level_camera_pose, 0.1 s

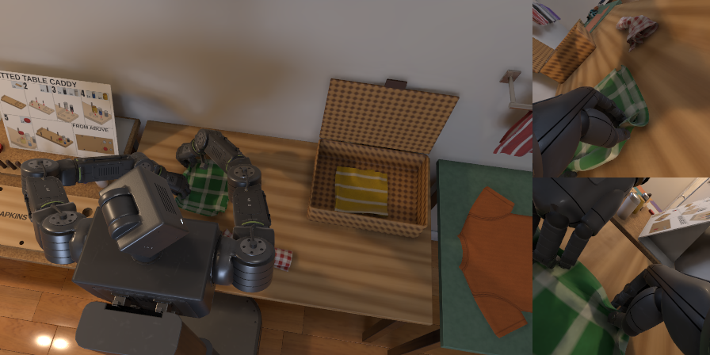R -275 1406 764, 0 100 0, -99 0 15, 1, tips 13 26 104, 18 40 105, 3 39 106, -10 38 102, -24 40 92. L -295 1404 643, 1 100 1, -99 1 14, 3, tips 10 -36 104, 17 -51 105, 4 -53 106, -11 -46 101, -23 -48 92. Base. Camera 1420, 1 89 45, 100 -1 0
R431851441500600500401500515001t500500500i500500500m500500500r500500500l500500500 L426851411501600501401501514003t500500500i500500500m500500500r500500500l500500500 B500500500

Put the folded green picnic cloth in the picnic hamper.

R432849441500600500401500515000t503525490i497484492m501491495r500499500 L426849411500600500401500514000t506475487i500513495m500510496r500500501l500499500
